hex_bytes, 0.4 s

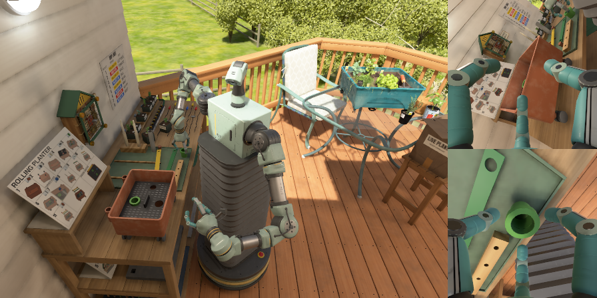R -269 1119 1447, 5 100 7, 100 -5 -6, 70, tips 0 -43 147, 37 21 147, -37 22 147. L -120 922 772, -53 0 85, 73 50 46, 67, tips 0 42 146, 36 -21 147, -36 -21 146. Base. Camera 1999, 0 61 79, 100 -1 0

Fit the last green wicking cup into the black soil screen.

7FF7FF87A8008008009F68008588017B27D18018427DA8017FC7FD7FF800800800866800800800800800800800800800800800800
